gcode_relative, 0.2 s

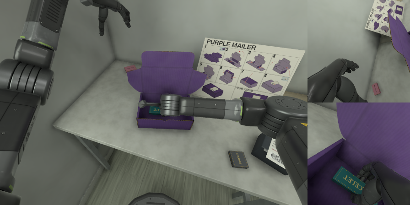R 531 -20 21, 11 0 -99, 99 1 11, 36, tips 15 19 124, 21 70 125, 4 70 125, -13 70 122, -27 66 110. L 680 190 347, 31 10 -95, -57 82 -10, 96, tips 15 11 123, 21 -105 125, 4 -105 125, -13 -105 122, -28 -102 104. Base. Head 3 44. Camera 111 5 544, 67 4 -75, 5 -100 0

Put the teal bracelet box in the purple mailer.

T1 G91 G1 X0.1 Y0.6 Z-1.0 A0.0 B0.0 C0.0 S22.2
T1 M100 (thumb) -0.7 -15.3 3.9
T1 M100 (index) 0.6 8.1 2.3
T1 M100 (middle) -0.3 4.7 1.4
